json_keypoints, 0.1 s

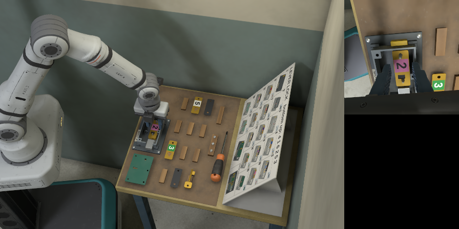R 516 55 46, 0 0 -100, 95 -31 0, 35. Base. Camera 645 -918 1544, -4 56 -83, 100 -6 -8
{"arm": {"points": [516.4, 55.2, 166.2, 489.5, 63.0, 46.3, 542.2, 46.1, 46.2]}, "base": [0.0, 0.0, 0.000]}

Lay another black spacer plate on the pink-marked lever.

{"arm": {"points": [516.5, 55.2, 169.1, 486.2, 64.1, 49.2, 545.6, 45.1, 49.0]}}
